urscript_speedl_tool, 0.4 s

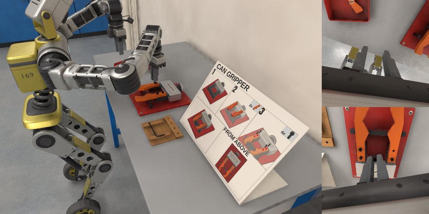R -32 530 928, 0 100 0, -61 0 79, 8. L -211 471 1102, 0 100 0, 51 0 -86, 34. Base. Camera 657, 0 60 80, 100 0 0

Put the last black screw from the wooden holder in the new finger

speedl(in_tool([-0.037, 0.104, 0.028, 0.01, 0.00, -1.14]), a=5) # right
rq_move(242) # right
speedl(in_tool([0.000, 0.000, 0.000, 0.00, 0.00, 0.00]), a=5) # left
rq_move(177) # left
set_base([0.000, 0.000, 0.000])
